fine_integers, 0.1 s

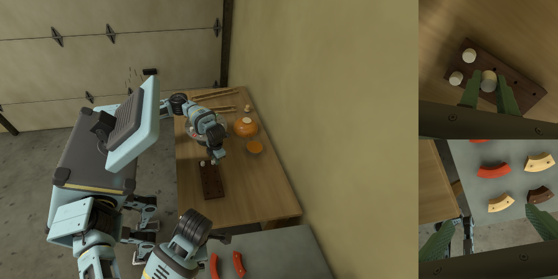R 420 -362 1025, 1 0 -100, 0 -100 0, 110. L 552 76 898, 1 0 -100, 37 -93 1, 23. Base. Camera 429 -549 1769, 10 66 -74, 99 -15 0
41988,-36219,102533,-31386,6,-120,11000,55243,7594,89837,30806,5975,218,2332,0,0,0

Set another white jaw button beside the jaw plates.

41993,-36206,102525,-31391,7,-118,11000,56046,11015,93855,30824,6009,108,140,0,16,-1
